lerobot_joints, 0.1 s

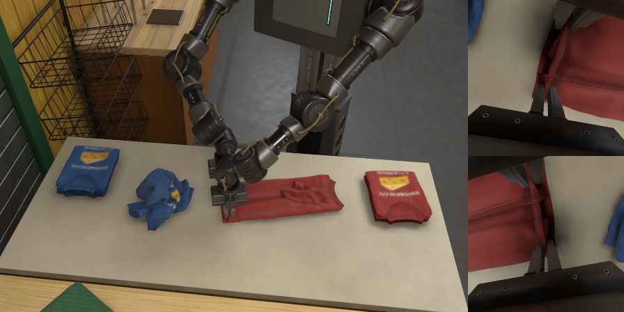R joints 48 12 -85 72 -67 -37 99, 441 -89 17, 3 2 -100, 65 -76 0, 7. L joints 45 -15 -43 21 -43 -57 -61, 529 -18 17, -1 -2 -100, -65 76 -1, 9. Torso joints 937. Base. Camera 1336 523 1205, -61 -39 -69, -54 84 0
{"right_j1.pos": 47.9, "right_j2.pos": 12.1, "right_j3.pos": -85.4, "right_j4.pos": 71.5, "right_j5.pos": -66.6, "right_j6.pos": -36.9, "right_j7.pos": 98.8, "right_grip.pos": 7, "left_j1.pos": 45.3, "left_j2.pos": -14.7, "left_j3.pos": -42.6, "left_j4.pos": 21.3, "left_j5.pos": -43.0, "left_j6.pos": -57.0, "left_j7.pos": -61.1, "left_grip.pos": 8, "t1.pos": 937.0, "forward.pos": 0.0, "left.pos": 0.0, "turn_left.pos": 0.0}

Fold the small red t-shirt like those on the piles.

{"right_j1.pos": 47.8, "right_j2.pos": 12.1, "right_j3.pos": -85.4, "right_j4.pos": 71.0, "right_j5.pos": -66.2, "right_j6.pos": -36.6, "right_j7.pos": 98.3, "right_grip.pos": 7, "left_j1.pos": 48.4, "left_j2.pos": -16.6, "left_j3.pos": -46.6, "left_j4.pos": 13.7, "left_j5.pos": -43.9, "left_j6.pos": -50.7, "left_j7.pos": -59.2, "left_grip.pos": 7, "t1.pos": 937.3, "forward.pos": 0.0, "left.pos": 0.0, "turn_left.pos": 0.0}
